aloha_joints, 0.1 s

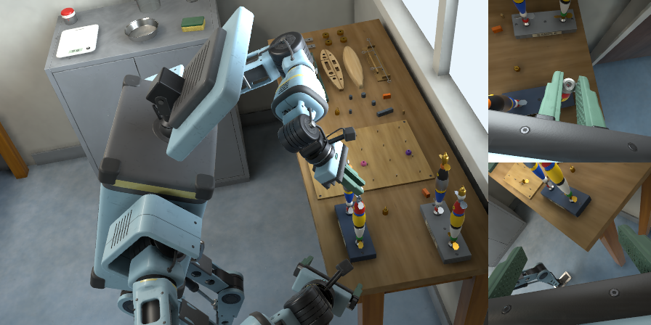R joints 63 86 -37 123 125 -54 -27, 419 -277 1070, 27 75 -60, 83 -50 -26, 110. L joints 129 10 -90 105 68 -83 83, 501 -61 1113, 61 -15 -78, -25 -97 -2, 17. Torso joints 445. Base. Camera 392 -972 2126, -12 71 -70, 99 1 -15
[2.246, 0.167, -1.579, 1.828, 1.179, -1.450, 1.450, 0.15, 1.106, 1.509, -0.645, 2.140, 2.187, -0.937, -0.474, 1.00, 0.445, 0.000, 0.000, 0.000]

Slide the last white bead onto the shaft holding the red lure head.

[2.234, 0.170, -1.601, 1.843, 1.158, -1.436, 1.469, 0.12, 1.108, 1.510, -0.643, 2.141, 2.187, -0.938, -0.472, 1.00, 0.445, 0.000, 0.000, 0.000]
